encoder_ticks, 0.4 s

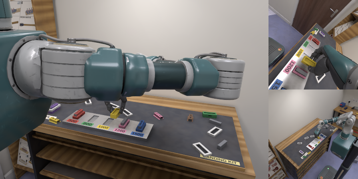R joints 80 58 -90 114 107 -56 -46, 432 -94 85, 0 -1 -100, -4 100 -1, 22, tips 15 26 125, 24 63 126, 6 63 126, -10 42 58, -21 41 52. Torso joints 711. Base. Camera -244 -396 456, 89 29 -36, 32 -95 1
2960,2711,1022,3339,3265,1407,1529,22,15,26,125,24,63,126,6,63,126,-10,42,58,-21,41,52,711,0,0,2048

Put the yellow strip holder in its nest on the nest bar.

2943,2667,984,3352,3196,1480,1606,7,16,34,122,23,60,125,6,58,124,-10,41,58,-21,41,52,710,0,0,2048
